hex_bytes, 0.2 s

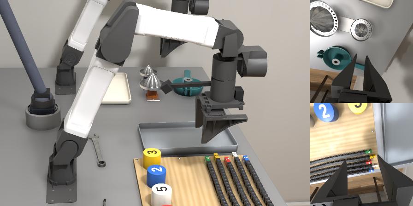R 142 589 1113, 3 100 3, -11 -2 99, 75. L 56 597 1696, -3 100 1, -18 -1 98, 22. Camera 709, 2 42 91, 100 -5 0

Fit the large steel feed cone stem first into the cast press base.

8008008008008008000008B175E8087FC7EC6D3DBF
